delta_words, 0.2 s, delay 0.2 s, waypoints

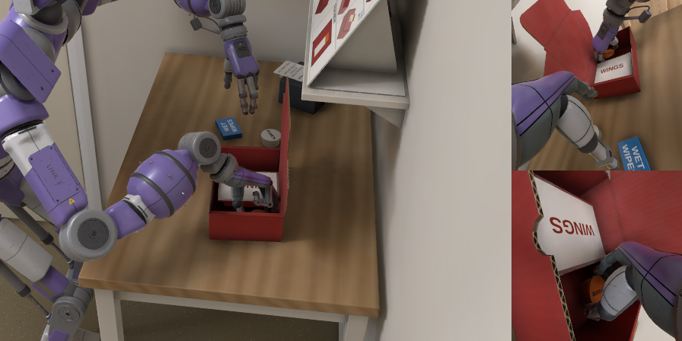R 55 1089 1189, 25 88 -40, 84 0 54, 39, tips 15 18 124, 24 72 125, 6 73 125, -10 42 56. L 0 978 1501, 0 100 0, -46 0 89, 96, tips 15 12 123, 24 -106 124, 6 -106 125, -10 -40 66. Base. Camera 1892, 3 63 78, 100 -4 0

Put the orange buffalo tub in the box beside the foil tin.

R up 1 ccw 1 close 14t500500500i500500500m500500500r500500500 L right 0 tipaway 0 close 17t500484502i500510501m500511500r500500500
